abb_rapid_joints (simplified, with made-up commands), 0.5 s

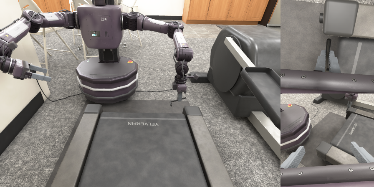R joints 100 19 -136 32 -13 107 -134, 606 -159 486, -45 73 -52, 82 56 8, 110. L joints 76 70 -88 73 -78 -7 3, 460 524 257, 0 10 -100, 100 1 0, 8. Torso joints 122. Camera 1282 281 844, -83 0 -56, -1 100 1
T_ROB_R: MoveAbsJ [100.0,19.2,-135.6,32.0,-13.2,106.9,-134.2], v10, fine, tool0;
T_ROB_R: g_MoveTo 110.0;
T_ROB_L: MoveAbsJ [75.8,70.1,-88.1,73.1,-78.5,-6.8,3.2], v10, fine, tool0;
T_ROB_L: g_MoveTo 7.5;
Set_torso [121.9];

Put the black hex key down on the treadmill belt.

T_ROB_R: MoveAbsJ [99.8,19.2,-135.6,32.1,-13.1,106.7,-134.3], v10, fine, tool0;
T_ROB_L: MoveAbsJ [83.1,54.0,-100.3,58.4,-73.9,10.3,5.9], v300, fine, tool0;
T_ROB_L: g_MoveTo 0.5;
Set_torso [124.7];
